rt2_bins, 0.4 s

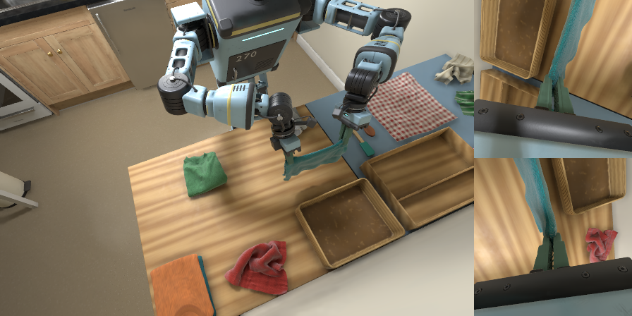R 610 -99 1017, 37 11 -92, 93 -4 36, 4. L 613 112 1018, 36 -14 -92, -93 -7 -36, 6. Base. Camera 888 -363 1704, -45 13 -88, 36 93 -5

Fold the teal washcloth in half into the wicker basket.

0 128 129 129 128 127 128 255 128 129 129 128 128 128 238 128 128 128
